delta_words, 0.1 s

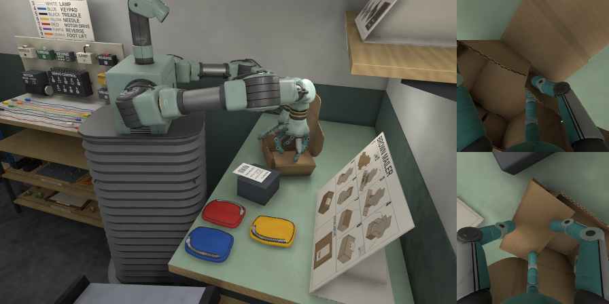R 245 545 954, 0 100 2, -6 -2 100, 68, tips 0 -40 142, 35 20 143, -41 23 144. L 251 596 1149, -8 100 -1, 25 3 97, 71, tips 0 6 147, 105 -51 123, -5 -7 146. Base. Camera 645, 0 49 87, 100 -1 0

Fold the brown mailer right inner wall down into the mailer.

R right 2 up 8 near 16 tipnear 1 close 10t500499500i501500500m506497498 L right 1 down 2 tipaway 0 close 4t500485489i490495506m508510494 B500500500
